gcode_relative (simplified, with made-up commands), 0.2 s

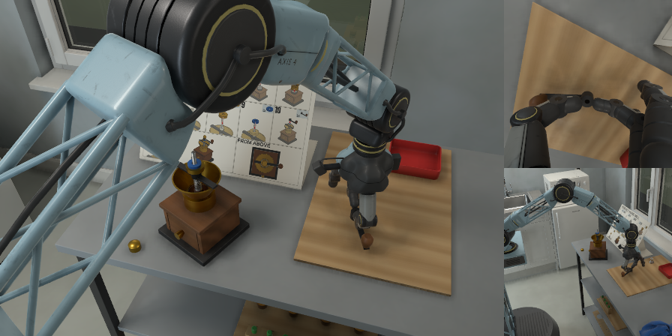R 818 -298 41, 3 2 -100, 91 41 4, 16, tips 0 -22 158, 30 95 176, 0 18 160, -30 94 176. Base. Camera 107 -351 769, 70 28 -66, 35 -94 -3

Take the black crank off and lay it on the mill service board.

G91 G1 X0.1 Y0.5 Z-8.3 A0.0 B0.0 C0.0 S1.2
